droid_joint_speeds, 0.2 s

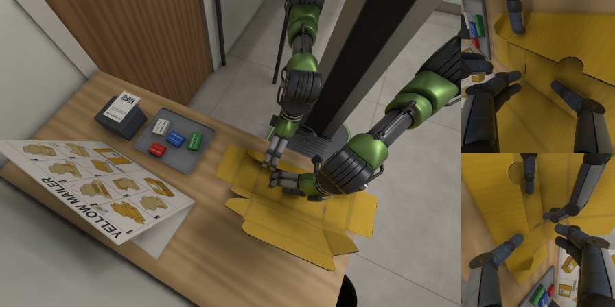R joints -19 -7 104 -2 -90 17, 516 -104 69, 74 4 -67, 67 2 74, 49, tips 0 -32 145, 12 34 147, -12 34 147. L joints -21 18 71 1 -87 -56, 564 -47 36, 16 -65 -74, -16 73 -67, 47, tips 0 29 145, 12 -35 146, -12 -35 146. Torso joints 718. Base. Camera 772 -69 670, -34 -24 -91, -49 87 -5

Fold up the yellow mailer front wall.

[-0.03, 0.01, 0.01, -0.02, -0.07, 0.01, 0.63, 0.000, 0.000, 0.000, 0.000, 0.000, 0.000, 0.000, 0.000, 0.000, 0.00, 0.00, -0.01, 0.00, 0.00, 0.00, 0.40, 0.000, 0.013, 0.000, 0.000, 0.000, 0.000, 0.000, 0.000, 0.000, -0.001, 0.000, 0.000, 0.00]
